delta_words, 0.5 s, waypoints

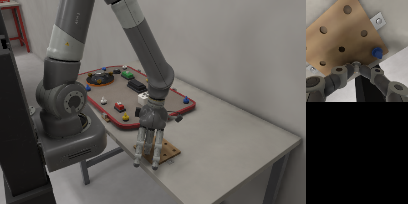R -31 618 771, -18 98 -9, -4 -10 -99, 8, tips 0 -17 176, 30 124 157, 0 14 178, -30 124 157. Base. Camera 1516, -1 48 87, 100 2 0

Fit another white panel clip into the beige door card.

R up 17 away 1 close 8t500511496i500488509m500484493r500488510 B500500500
